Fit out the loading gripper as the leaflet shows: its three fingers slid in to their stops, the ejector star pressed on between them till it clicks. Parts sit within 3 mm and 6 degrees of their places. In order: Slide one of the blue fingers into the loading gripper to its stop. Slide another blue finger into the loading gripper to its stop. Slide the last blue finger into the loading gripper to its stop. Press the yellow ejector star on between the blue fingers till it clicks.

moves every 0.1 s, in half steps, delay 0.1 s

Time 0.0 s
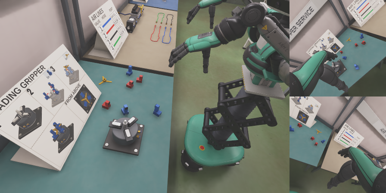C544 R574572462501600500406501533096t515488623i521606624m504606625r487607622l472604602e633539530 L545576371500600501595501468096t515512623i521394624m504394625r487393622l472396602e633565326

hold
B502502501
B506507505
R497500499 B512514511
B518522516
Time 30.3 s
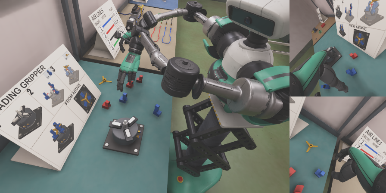C544 R485622465500600500405500532041t515519624i524575625m506575625r490540566l479539560e574572512 L486624398499600500534500594096t515513623i524394624m506393625r490460566l478461559e531571346

R499500537 Lt500484501i500511501m500512500
R500498556 L497524499500502500500t500488500i500512500m500511500
R500498565 L498560501501504502500t500489500i500511500m500512500
R500498560 L500566500t500488500i500512500m500512500
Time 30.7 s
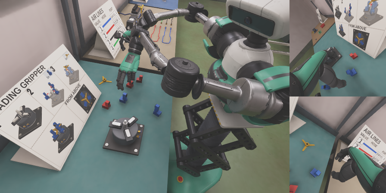C544 R485622472500600500405500532041t515519624i524575625m506575625r490540566l479539560e578573513 L486625398500600499535500594076t515496624i524406625m506405625r490460566l478461559e531572346

R499500548 L500550500500502500500t500488500i500512500m500512500
R500498528 L500530500t500496500i500512500m500512500
R500498511 L500516500t500498500i500505500m500505500
Lt500498500i500504500m500504500
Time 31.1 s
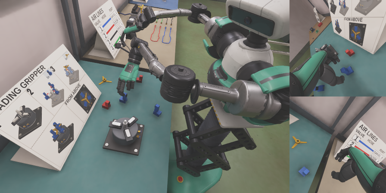C544 R485622482500600499405500532041t515519624i524575625m506575625r490540566l479539560e583575515 L486637398500600499537500593048t515484624i524421625m506421626r490460566l478461559e531578346

Lt500497500m500502500
Li500503500m500503500
R502500499 Lt501500500i500501500m500501500
L500500500t500499500
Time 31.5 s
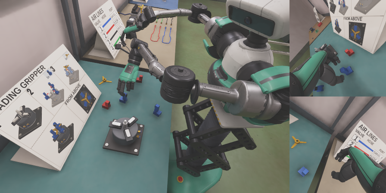C544 R485622482500600500405500532041t515519624i524575625m506575625r490540566l479539560e584575515 L485637398500600500537500593041t515482624i524426625m506425626r490460566l478461559e531578347

L497520499
L495548498500496500500
L495562498e505544507
L496564500e507548506
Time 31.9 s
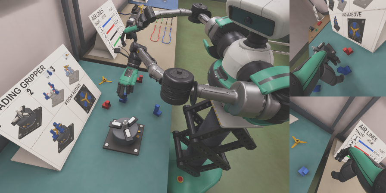C544 R485622482500600500405500532041t515519624i524575625m506575625r490540566l479539560e584575515 L485644397500600499536500593041t515481624i524426625m506425626r490460566l478461559e531581347

L497552499e506542504
L499534498e505530502
L502516499
hold
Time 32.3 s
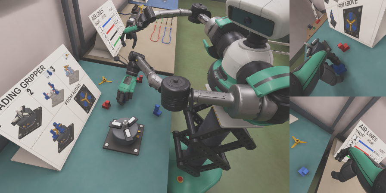C544 R485622482500600500405500532041t515519624i524575625m506575625r490540566l479539560e584575515 L484654397500600499536500593041t515481624i524426625m506425626r490460566l478461559e532590349

hold
hold
L501500502500492500500t500496500i500505500m500505500
L501500504500488500500t500495500
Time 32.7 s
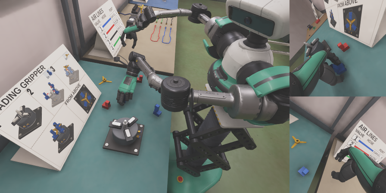C544 R485622482500600500405500532041t515519624i524575625m506575625r490540566l479539560e584575515 L484654397500600500535501594041t515481624i524426625m506425626r490460566l478461559e532590349

L503500503500492500500t500495500i500505500m500505500
Lt500495500i500505500m500505500
Lt500496500i500505500m500505500
Lt500495500i500505500m500506500
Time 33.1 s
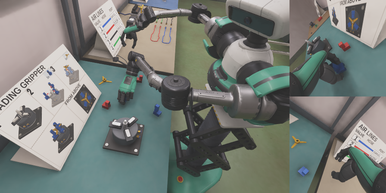C544 R485622482500600500405500532041t515519624i524575625m506575625r490540566l479539560e584575515 L484654398500600500530501595027t515475625i524433626m506432626r490460566l478461559e533591350

Lt500495500i500506500m500506500
Lt500499499i500501499m500501499
Lt501489497i499505498m500505497r500500499l501500499
L500498500t502479494i498509497m500509496r500500497l501500497
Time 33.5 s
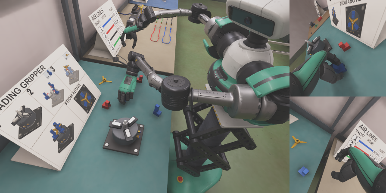C544 R485622482500600500405500532041t515519624i524575625m506575625r490540566l479539560e584575515 L484654398500600500530500595024t515474625i524436625m506435626r490460566l478461559e533591350

L500490500500508500500t502473491i498512496m500512495
L500480500502518499500t502475491r500500497l501500497
L500474496502528499500t502475491i499513496m499513495r500500497l500500498
L505472490500534500500l500500498
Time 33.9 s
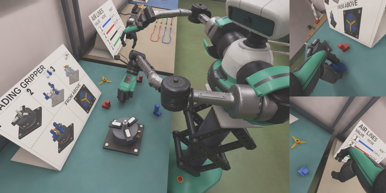C544 R485622482500600500405500532041t515519624i524575625m506575625r490540566l479539560e584575515 L484652398500600500539500592020t515471624i523436625m507436625r490460562l479461556e532590348

L510476481500536500500r500500497l500500498
L514480475500538500500
L517480472501538502500r500499497l500499498
L517480472501538502500e499474436
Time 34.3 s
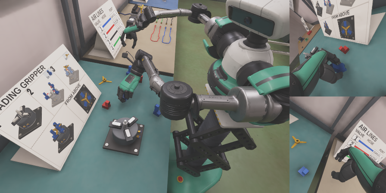C544 R485622482500600500405500532041t515519624i524575625m506575625r490540566l479539560e584575515 L487647394500600500563500578020t515471624i524436625m506436625r490460559l479460553e530586337

L517482472500538500500e501472442
L516482474499536498500r499499499l500499499
L516482474500536500500
L515482473500538500500
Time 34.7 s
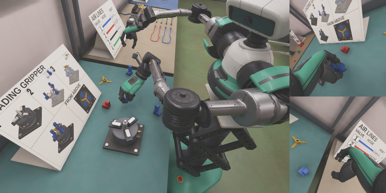C544 R485622482500600500405500532041t515519624i524575625m506575625r490540566l479539560e584575515 L491643388500600500582500557020t515471624i524436625m506436625r490458557l478459552e530581323

L517482472498538501500r500499499l500499499
L517482472498538501500
L517482472500538500500
L517482472500536500500e525480439
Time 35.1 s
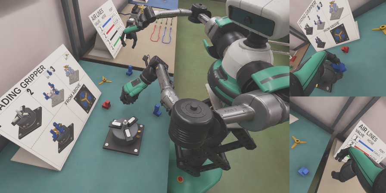C544 R485622482500600500405500532041t515519624i524575625m506575625r490540566l479539560e584575515 L495639382499600500595501531020t515471624i524436625m506436625r490458556l478458551e533577310

L517482472499536498500
L517480472499538498500
L517482472500538500500
L515482473500538500500
